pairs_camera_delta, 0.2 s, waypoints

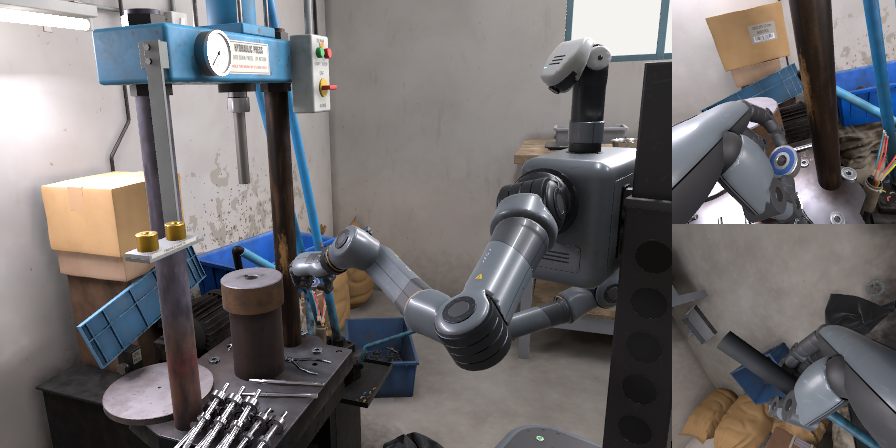R 345 270 1578, -18 -24 95, 23 93 27, 18, tips 17 30 123, 25 64 124, 6 64 124, -14 64 121. L -59 145 1254, -4 72 70, 93 28 -24, 18, tips 17 -22 108, 26 -69 109, 6 -45 64, -13 -42 57. Base. Camera 1168, -4 -97 -24

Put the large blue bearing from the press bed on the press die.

R: position x=+0 y=+0 z=+0 grip=+1 thumb thumb_x=+0 thumb_y=+0 thumb_z=+0 index index_x=+0 index_y=+1 index_z=+1 middle middle_x=+0 middle_y=+0 middle_z=+0 ring ring_x=+0 ring_y=+0 ring_z=+0 | L: position x=-37 y=-34 z=-13 rotation rx=-4.7 ry=+4.3 rz=+1.7 grip=-15 thumb thumb_x=+1 thumb_y=-7 thumb_z=-2 index index_x=-1 index_y=+8 index_z=-3 middle middle_x=+0 middle_y=+0 middle_z=+0 ring ring_x=+0 ring_y=+0 ring_z=+0 | base forward=+0 left=+0 turn_left=+0.0
